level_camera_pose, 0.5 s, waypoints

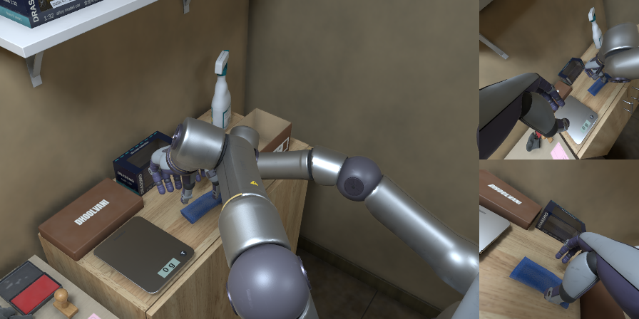R -68 931 971, -2 100 0, -71 -2 71, 67, tips 17 9 137, 26 93 138, 5 93 138, -16 93 133. L -104 700 715, 0 100 1, 54 1 -84, 27, tips 17 -30 137, 24 -73 138, 5 -74 138, -14 -73 134. Camera 1007, 2 65 76, 100 -3 0
R483733493498600500429498571067t500500500i500500500m500500500r500500500 L474675429500600501554501416027t500500500i500500500m500500500r500500500

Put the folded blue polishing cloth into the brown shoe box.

R484733492500600499430501571067t500500499
